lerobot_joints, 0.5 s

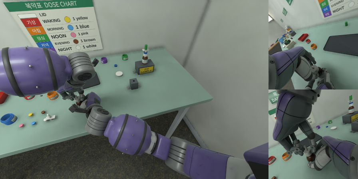R joints 48 4 -54 99 -21 -60 114, 533 135 885, 42 71 -57, 87 -50 1, 16, tips 15 25 124, 15 68 125, 7 45 63, -11 43 56. L joints 116 26 -107 97 62 -100 134, 537 141 922, 0 0 -100, -46 -89 0, 28, tips 15 -25 124, 23 -68 125, 7 -68 125, -10 -40 66. Torso joints 439. Base. Head -16 47. Camera 160 -22 1321, 65 -19 -73, -28 -96 0
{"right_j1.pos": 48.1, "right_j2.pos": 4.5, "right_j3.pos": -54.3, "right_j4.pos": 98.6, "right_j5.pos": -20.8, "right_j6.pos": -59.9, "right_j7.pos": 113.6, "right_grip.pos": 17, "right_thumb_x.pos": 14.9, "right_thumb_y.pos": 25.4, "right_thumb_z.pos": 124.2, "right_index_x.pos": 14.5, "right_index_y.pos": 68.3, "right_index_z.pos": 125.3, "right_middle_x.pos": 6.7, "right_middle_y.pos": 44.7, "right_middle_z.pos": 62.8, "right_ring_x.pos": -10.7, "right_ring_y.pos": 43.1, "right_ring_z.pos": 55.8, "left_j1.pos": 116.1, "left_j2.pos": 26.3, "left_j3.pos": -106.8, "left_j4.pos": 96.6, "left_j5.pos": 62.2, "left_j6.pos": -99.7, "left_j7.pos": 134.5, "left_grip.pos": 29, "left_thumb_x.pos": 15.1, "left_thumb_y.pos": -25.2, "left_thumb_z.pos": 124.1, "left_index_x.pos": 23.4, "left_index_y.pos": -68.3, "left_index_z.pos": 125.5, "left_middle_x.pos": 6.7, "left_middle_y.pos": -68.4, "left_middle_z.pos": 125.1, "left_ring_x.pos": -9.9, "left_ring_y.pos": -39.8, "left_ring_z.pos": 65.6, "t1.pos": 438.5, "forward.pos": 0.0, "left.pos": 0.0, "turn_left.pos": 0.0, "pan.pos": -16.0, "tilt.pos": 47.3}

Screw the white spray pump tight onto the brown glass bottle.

{"right_j1.pos": 48.1, "right_j2.pos": 4.5, "right_j3.pos": -54.3, "right_j4.pos": 98.8, "right_j5.pos": -20.7, "right_j6.pos": -60.0, "right_j7.pos": 113.5, "right_grip.pos": 1, "right_thumb_x.pos": 16.1, "right_thumb_y.pos": 41.1, "right_thumb_z.pos": 120.2, "right_index_x.pos": 17.6, "right_index_y.pos": 51.9, "right_index_z.pos": 120.2, "right_middle_x.pos": 6.7, "right_middle_y.pos": 44.8, "right_middle_z.pos": 62.7, "right_ring_x.pos": -10.8, "right_ring_y.pos": 43.1, "right_ring_z.pos": 55.8, "left_j1.pos": 116.9, "left_j2.pos": 25.7, "left_j3.pos": -107.9, "left_j4.pos": 96.0, "left_j5.pos": 63.6, "left_j6.pos": -99.6, "left_j7.pos": 135.7, "left_grip.pos": 21, "left_thumb_x.pos": 15.1, "left_thumb_y.pos": -29.2, "left_thumb_z.pos": 124.1, "left_index_x.pos": 23.4, "left_index_y.pos": -63.3, "left_index_z.pos": 125.5, "left_middle_x.pos": 6.8, "left_middle_y.pos": -63.4, "left_middle_z.pos": 125.1, "left_ring_x.pos": -9.9, "left_ring_y.pos": -39.9, "left_ring_z.pos": 65.4, "t1.pos": 437.9, "forward.pos": -0.1, "left.pos": -0.2, "turn_left.pos": 0.0, "pan.pos": -15.9, "tilt.pos": 47.2}
